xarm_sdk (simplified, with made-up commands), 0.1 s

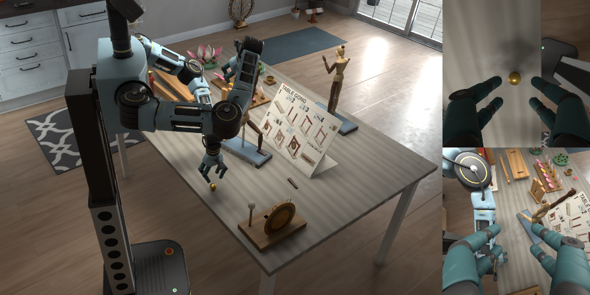R 460 65 529, -8 62 -78, 99 13 0, 44, tips 19 -30 130, 19 30 131, -19 30 131, -19 -30 131. L 357 -14 93, 0 0 -100, -96 -27 0, 42, tips 19 29 131, 19 -29 131, -19 -29 131, -19 29 131. Base. Camera 103 -1278 1266, 18 77 -62, 98 -21 1
right.set_servo_cartesian([459.8, 65.1, 529.1, 179.8, -38.6, 97.8])
right.set_gripper_position(333)
right.move_thumb(18.5, -30.2, 130.5)
right.move_index(18.6, 29.7, 130.9)
right.move_middle(-18.6, 29.9, 130.8)
right.move_ring(-18.6, -30.0, 130.7)
left.set_servo_cartesian([357.2, -14.2, 93.1, 180.0, 0.3, -74.5])
left.set_gripper_position(318)
left.move_thumb(18.5, 29.2, 130.8)
left.move_index(18.6, -28.8, 131.0)
left.move_middle(-18.6, -28.8, 130.9)
left.move_ring(-18.6, 28.7, 131.0)
base.move(0.0, 0.0, 0.0)

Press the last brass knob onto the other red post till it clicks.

right.set_servo_cartesian([459.9, 65.1, 529.1, 179.8, -38.6, 97.8])
right.set_gripper_position(336)
right.move_middle(-18.6, 30.7, 130.7)
right.move_ring(-18.6, -30.6, 130.6)
left.set_servo_cartesian([358.7, -12.7, 84.5, 180.1, -0.1, -74.9])
left.set_gripper_position(323)
left.move_thumb(18.5, 29.3, 130.9)
left.move_index(18.6, -29.5, 131.0)
left.move_middle(-18.6, -28.7, 130.9)
left.move_ring(-18.6, 29.5, 131.0)
